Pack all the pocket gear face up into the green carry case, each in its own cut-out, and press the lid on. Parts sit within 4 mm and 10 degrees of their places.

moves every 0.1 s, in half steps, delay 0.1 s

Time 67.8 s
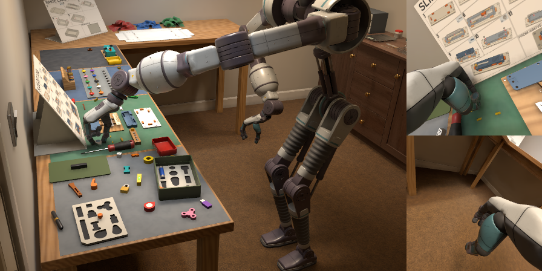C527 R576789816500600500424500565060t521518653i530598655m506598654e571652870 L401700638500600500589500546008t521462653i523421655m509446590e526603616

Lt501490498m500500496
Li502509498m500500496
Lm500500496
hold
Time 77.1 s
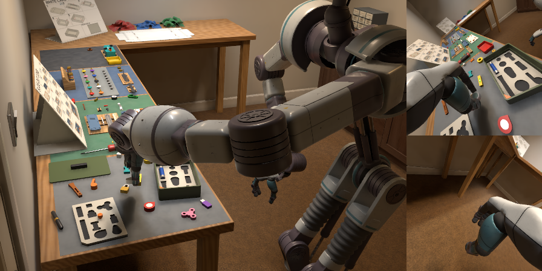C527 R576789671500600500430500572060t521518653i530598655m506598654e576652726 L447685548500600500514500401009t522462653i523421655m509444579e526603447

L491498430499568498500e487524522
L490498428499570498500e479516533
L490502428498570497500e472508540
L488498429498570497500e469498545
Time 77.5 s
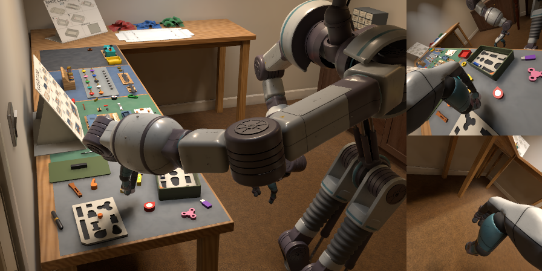C527 R576789671500600500430500572060t521518653i530598655m506598654e576651726 L446686533499600501466500406009t522462654i523421655m509444579e523607453

L490498428498570497500e467496546
L490498425496570498500e468492548
L490498425496568498500t500491497e470488547
L490504428496564498500e473490542
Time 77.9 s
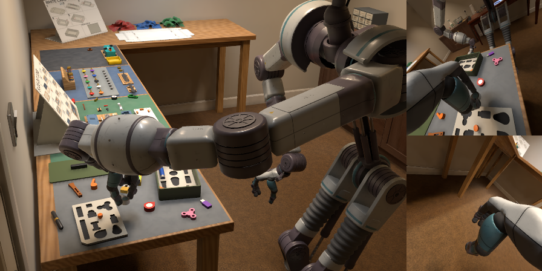C527 R576789671500600500430500572060t521518653i530598655m506598654e576651726 L443686518500600502425501434009t522462653i523421655m509444579e517607461

L490516435494556499500e479496535
L492524451494536499500e486504525
L495524466496516501500e493506515
L499522481e498508507
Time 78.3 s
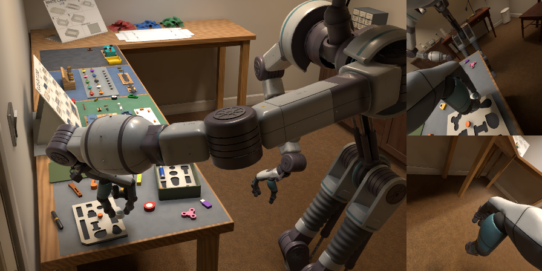C527 R576789671500600500430500572060t521518653i530598655m506598654e576652726 L442689507500600501408501461009t521462653i523421655m509444579e515608466

L499510491
hold
hold
hold
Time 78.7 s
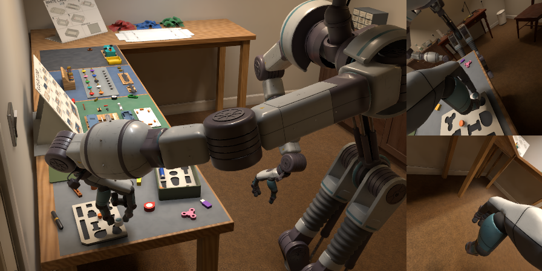C527 R576789671500600500430500572060t521518653i530598655m506598654e576651726 L442692505500600500408500462009t521462653i523421655m509444579e515608466

hold
L495514496500496500500
L489526491500492500500
L491528491
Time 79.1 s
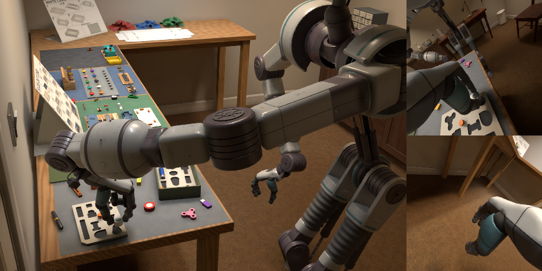C527 R576789671500600500430500572060t521518653i530598655m506598654e576651726 L441692505500600500408500461009t521462653i523421655m509444579e515608466

L495518496500496500500
L500510500
L501506502
hold
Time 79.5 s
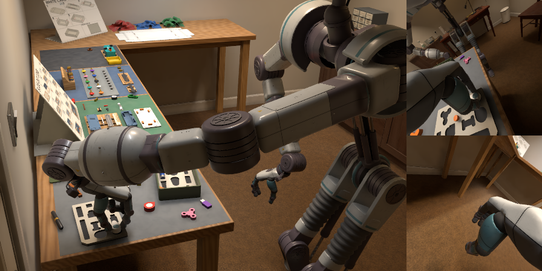C527 R576789671500600500430500572060t521518653i530598655m506598654e576651726 L440697504500600500409500458009t521462653i523421655m509444579e514612468

hold
hold
L500502500
L500504500
hold
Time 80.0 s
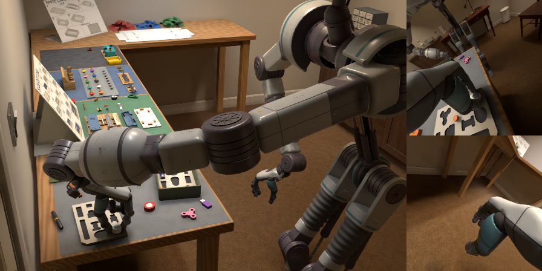C527 R576789671500600500430500572060t521518653i530598655m506598654e576651726 L440697504500600500409500458009t521462653i523421655m509444579e514612468

hold
hold
hold
L500504500
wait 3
L500500500
L500498500500502500500
L500496500500504500500
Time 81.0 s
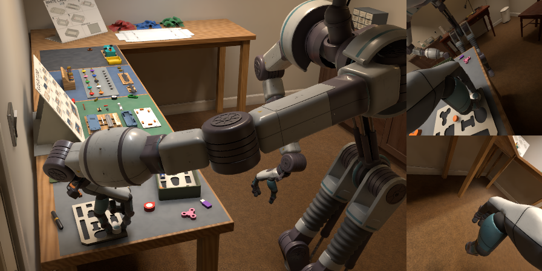C527 R576789671500600500430500572060t521518653i530598655m506598654e576652726 L440697504500600500409500458009t521462653i523421655m509444579e514612469

L501496502500506500500
L503498500500506500500
L502502499
hold
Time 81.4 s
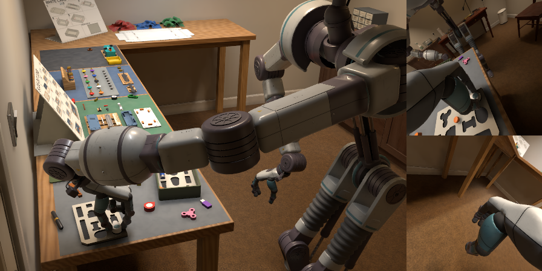C527 R576789671500600500430500572060t521518653i530598655m506598654e576651726 L440697504500600500408500461009t521462653i523421655m509444579e514612469

L500504500t502491498i501510497
hold
hold
hold
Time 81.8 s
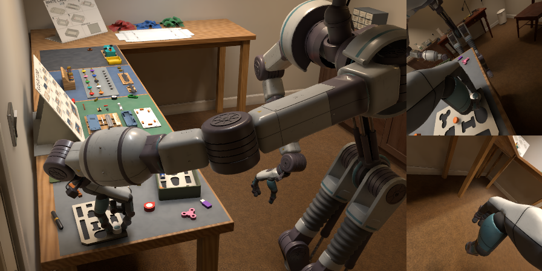C527 R576789671500600500430500572060t521518653i530598655m506598654e576651726 L440697504500600500408500461009t522462653i523422654m509444579e514612469

Lt501495499i501504499
Lt500499500i500499500
Lt500501500
hold
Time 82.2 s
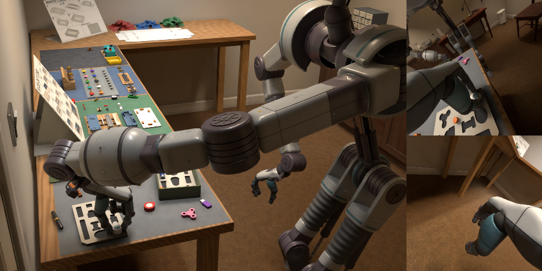C527 R576789671500600500430500572060t521518653i530598655m506598654e576651726 L440697504500600500408500461011t522463653i523420655m509444579e514612469

Lt500501500i500499500
Lt500501500
Lt500502500i499497500
hold
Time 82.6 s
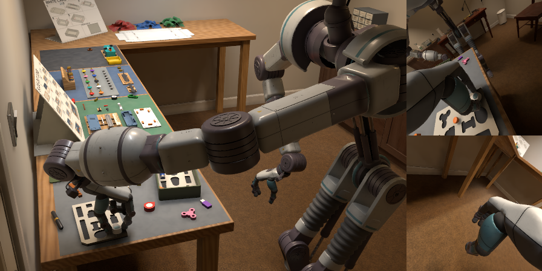C527 R576789671500600500430500572060t521518653i530598655m506598654e576651726 L440697504500600500408500461013t522465653i523419654m509444579e514612469

Li499497500
Lt500501500i500499500m500501503
Lm500501504
Li500501500
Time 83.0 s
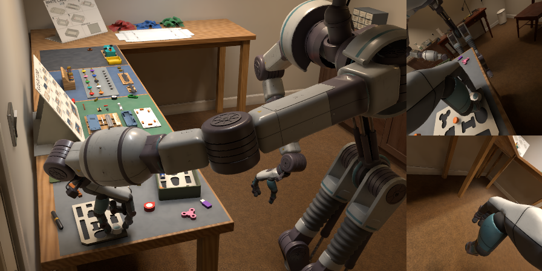C527 R576789671500600500430500572060t521518653i530598655m506598654e576651726 L440697504500600500408500461015t521466653i523417654m509445581e514612469

hold
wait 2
Lm500500503
hold
Li500499500m500503506
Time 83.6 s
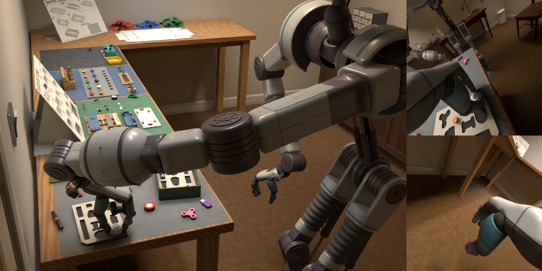C527 R576789671500600500430500572060t521518653i530598655m506598654e576651726 L440697504500600500408500461015t521467653i523417655m509445585e514612469

Lm500502505
Lm500501505
L498498501
Lt500496500i500502500m500498503
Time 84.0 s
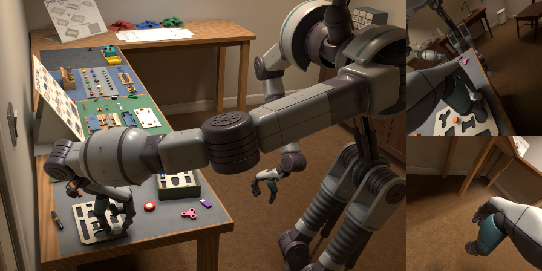C527 R576789671500600500430500572060t521518653i530598655m506598654e576651726 L440697504500600500408500461014t521467653i523416655m509447590e514612469

Lt500495500i500504500
Lt500495500
Lt500495500i501504500
Lt500499500i500501500
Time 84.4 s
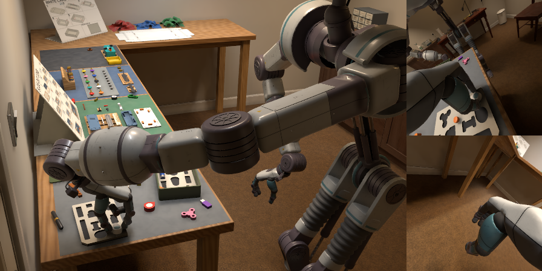C527 R576789671500600500430500572060t521518653i530598655m506598654e576651726 L440697504500600500408500461010t521462654i523419655m509446592e514612469

Lt500496499i500504499m500500498
Lm500501496
Lt501494499i501506499
Lm500500496
L500500503m500500496
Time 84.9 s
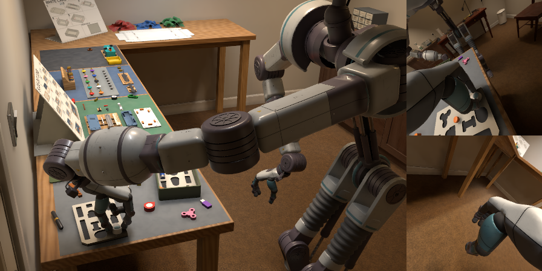C527 R576789671500600500430500572060t521518653i530598655m506598654e576651726 L440697504500600500408500461008t521462654i523420655m509446589e514612469

Lm500500496
L500500503
Lt500497499i500503499m500500499
Lt500499500i500501500m500500502
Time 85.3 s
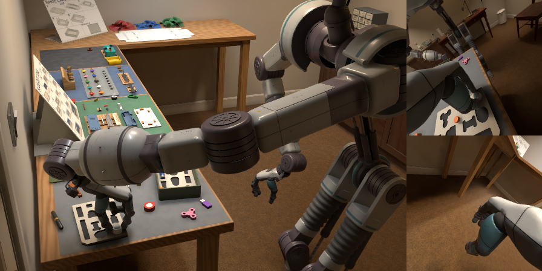C527 R576789671500600500430500572060t521518653i530598655m506598654e576651726 L440697505500600500408500461008t522462654i523420655m509446585e514612469

Lt500501500i500499500
hold
Lt500501500i500499500
Lt500501500i500499500
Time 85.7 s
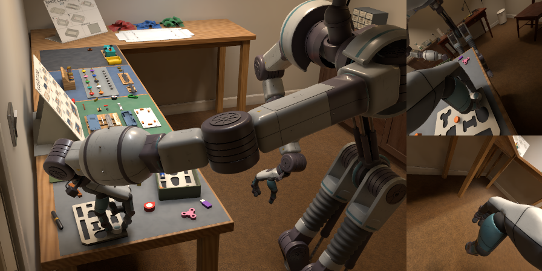C527 R576789671500600500430500572060t521518653i530598655m506598654e576651726 L440697505500600500408500461010t521463654i523419655m509446586e514612469

Lt500505500i499496500m500500503
Li499498500
hold
Li500501500m499500503
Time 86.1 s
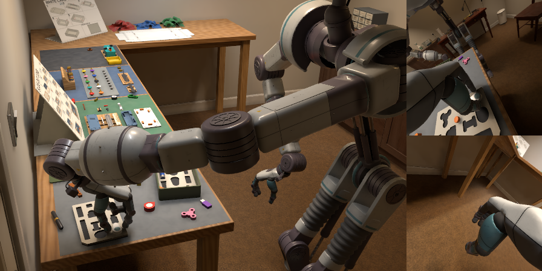C527 R576789671500600500430500572060t521518653i530598655m506598654e576651726 L440697505500600500408500461016t521467654i523416655m509446589e514612469

hold
Lm500500503
Lm500499502
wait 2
L500478500e500480493
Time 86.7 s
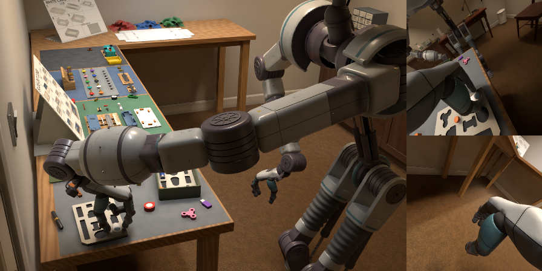C527 R576789671500600500430500572060t521518653i530598655m506598654e576651726 L440697505500600500408500461016t521468654i523417655m509446593e514612469

L498456501500498500500
L491434504501486502500
L484438509505472504500
L471458511509454506500t500503500i500496500
